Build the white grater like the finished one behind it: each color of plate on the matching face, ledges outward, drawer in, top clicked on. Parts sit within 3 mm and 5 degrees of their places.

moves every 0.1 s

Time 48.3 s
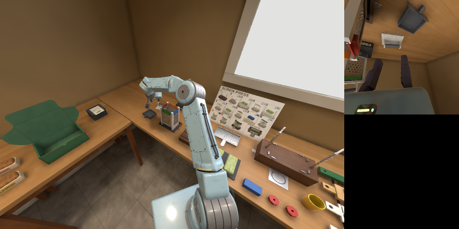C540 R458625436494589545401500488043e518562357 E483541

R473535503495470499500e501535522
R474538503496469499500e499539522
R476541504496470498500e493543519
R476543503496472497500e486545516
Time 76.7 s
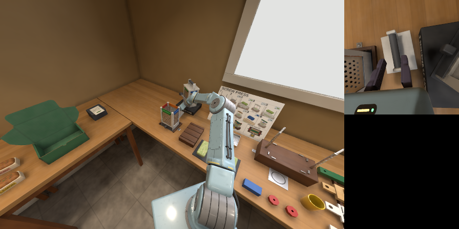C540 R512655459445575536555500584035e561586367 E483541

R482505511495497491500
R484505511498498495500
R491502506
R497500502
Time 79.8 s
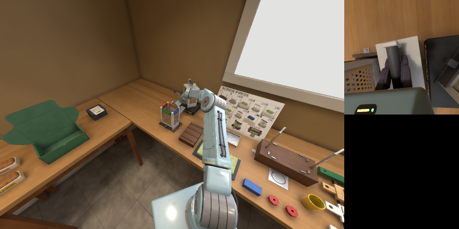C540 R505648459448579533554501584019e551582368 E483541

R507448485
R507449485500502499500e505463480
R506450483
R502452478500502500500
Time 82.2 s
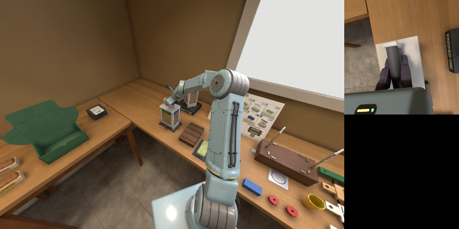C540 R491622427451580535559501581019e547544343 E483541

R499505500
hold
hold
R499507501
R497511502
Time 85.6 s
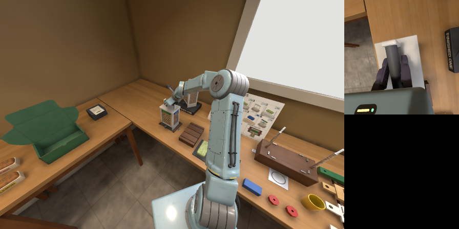C540 R491623427452580536560500580030e547545343 E483541

hold
hold
hold
R503494499
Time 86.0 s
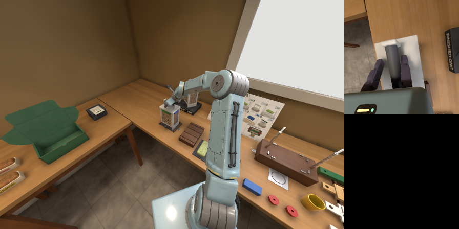C540 R492623427452580536559500580040e547545343 E483541

R509483497
R513472493
R515464489
R504471485e504484480
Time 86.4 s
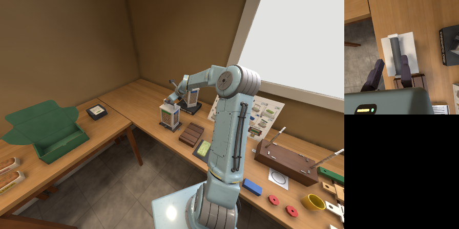C540 R497610423452580536560499580040e549539336 E483541

R484489483e495490488
R468504482
R460509480
R461509480
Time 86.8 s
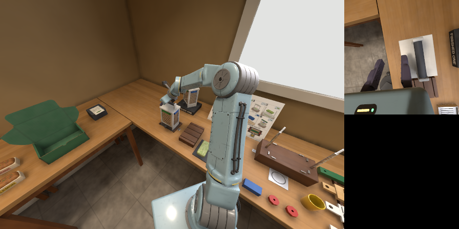C540 R485611416452580536559500580040e544535332 E483541

R461507479
R465504480
R474502483
R483501489
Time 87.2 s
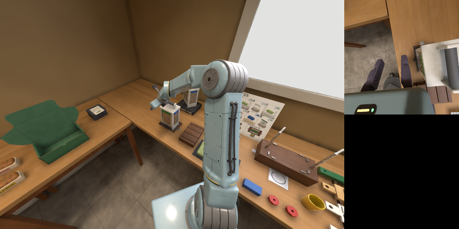C540 R470613407452580536560500580040e534533329 E483541

hold
R499500499
R500500500
hold
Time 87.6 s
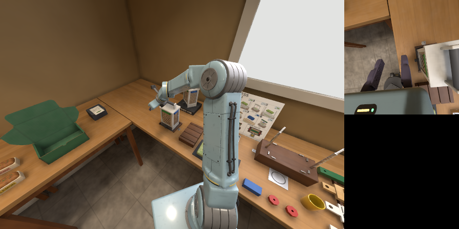C540 R468613406452580536559500580040e533533329 E483541

hold
hold
hold
hold
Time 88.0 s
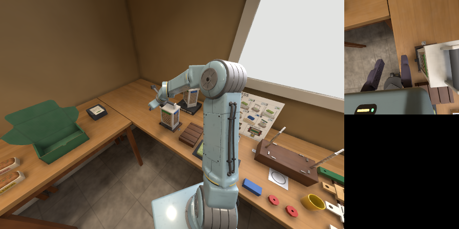C540 R468613406452580536559500580040e533533329 E483541

hold
hold
hold
hold
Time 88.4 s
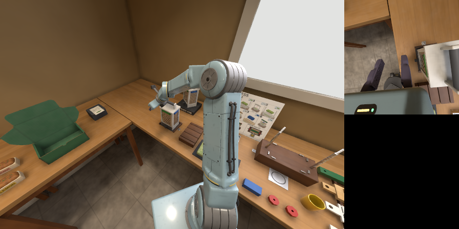C540 R468613406452580536559500580040e533533329 E483541

done
